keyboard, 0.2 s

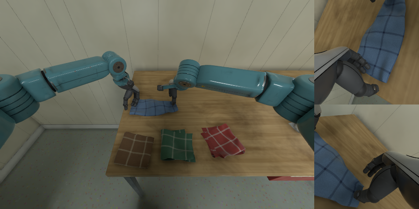R 76 376 420, 0 100 0, -3 0 100, 50, tips 15 14 124, 21 79 126, 4 79 125. L -133 400 392, -21 91 -36, -45 -42 -79, 43, tips 15 -18 124, 21 -76 125, 4 -76 125. Base. Head 0 45. Camera 1227, 0 71 71, 100 0 0

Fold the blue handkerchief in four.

R> d1 r15 s2 L> index -1 1 0
